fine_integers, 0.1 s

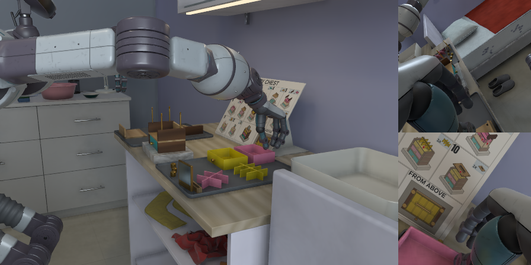R 959 -58 66, 6 2 -100, 94 32 6, 18, tips 22 38 153, 34 77 154, 9 77 155. L 422 393 220, 1 -5 -100, -22 97 -5, 23, tips 21 -37 153, 33 -80 155, 9 -80 154. Base. Camera 529 -1208 388, 15 96 -23, 99 -15 0
95907,-5767,6603,18056,25300,792,1816,2159,3847,15316,3354,7675,15427,904,7731,15471,42179,39316,22046,-3474,31208,-858,2277,2109,-3669,15285,3344,-7959,15467,910,-8014,15425,0,0,0

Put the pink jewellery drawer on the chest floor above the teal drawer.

95823,-5653,6304,18054,25299,793,1831,2173,3863,15288,3361,7698,15434,901,7745,15437,42200,39315,22057,-3477,31209,-846,2340,2121,-3644,15289,3341,-7954,15469,918,-8076,15374,0,-8,0
